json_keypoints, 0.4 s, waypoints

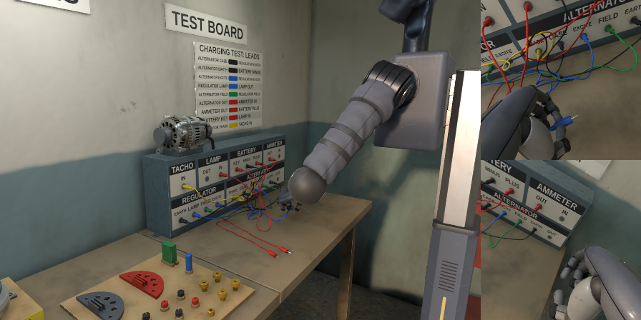R 397 -331 239, 0 21 -98, 100 0 0, 8, tips 17 30 106, 18 64 108, 6 43 74, -10 40 66, -22 39 60. L 416 67 41, 6 -32 -94, -98 -18 -1, 0, tips 17 -37 105, 19 -57 107, 7 -45 63, -10 -42 56, -22 -41 51. Base. Camera -129 1115 496, 59 -78 -21, -80 -60 0
{"right": {"points": [397.1, -356.2, 356.4, 383.2, -331.2, 239.0, 411.6, -331.3, 239.1], "thumb": [17.3, 30.1, 106.4], "index": [17.6, 63.8, 107.6], "middle": [6.4, 43.2, 74.0], "ring": [-9.9, 40.1, 66.0], "little": [-21.5, 39.4, 59.6]}, "left": {"points": [408.6, 105.8, 154.5, 406.4, 65.2, 41.2, 426.1, 68.8, 41.3], "thumb": [17.5, -36.8, 105.3], "index": [18.5, -57.1, 107.5], "middle": [6.5, -44.6, 63.1], "ring": [-10.4, -42.4, 55.8], "little": [-21.9, -41.2, 50.8]}, "base": [0.0, 0.0, 0.000]}

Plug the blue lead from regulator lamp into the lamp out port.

{"right": {"points": [397.0, -355.9, 356.4, 383.1, -330.9, 239.0, 411.7, -331.1, 239.0], "thumb": [17.1, 30.0, 106.4], "index": [17.2, 63.7, 107.5], "middle": [6.3, 43.4, 73.5], "ring": [-9.9, 40.0, 65.8], "little": [-21.1, 39.5, 59.4]}, "left": {"points": [450.9, 197.4, 251.5, 455.1, 147.5, 141.9, 471.9, 159.5, 139.1], "thumb": [21.5, -60.7, 87.9], "index": [24.7, -32.6, 88.8], "middle": [6.5, -44.6, 63.0], "ring": [-10.6, -42.7, 55.5], "little": [-21.5, -41.3, 50.7]}}
